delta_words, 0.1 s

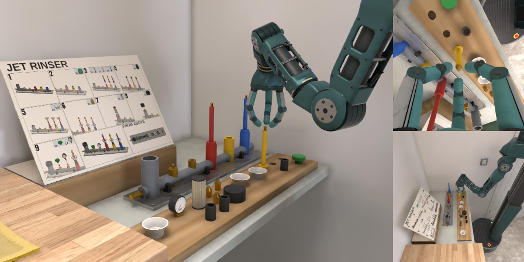R 199 237 1040, 0 100 0, -29 0 -96, 26, tips 0 -21 152, 18 11 152, -19 11 152. Base. Camera 382, 0 25 97, 100 0 0

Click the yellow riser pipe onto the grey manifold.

R down 35 tipaway 0 open 1t500500500i500500500m500500500 B500500500
